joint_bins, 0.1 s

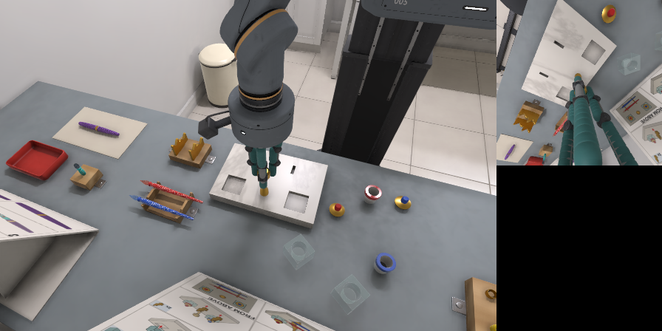R joints 21 2 48 114 -5 20 165, 520 -191 98, 0 0 -100, 22 98 0, 24. Torso joints 883. Camera 828 -68 571, -54 -27 -80, -37 93 -6

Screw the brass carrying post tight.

128 128 128 127 126 129 130 69 128
